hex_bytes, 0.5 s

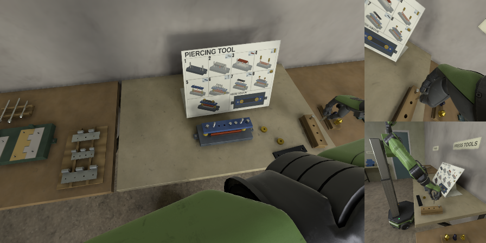R 623 601 392, 0 100 0, 1 0 100, 5, tips 15 36 124, 24 55 125, 6 57 125, -10 41 62. Base. Camera 732, 0 86 51, 100 0 0

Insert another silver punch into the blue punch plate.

8197F87F88018117E3FFF80080080080A80E803800800800800800800800800800
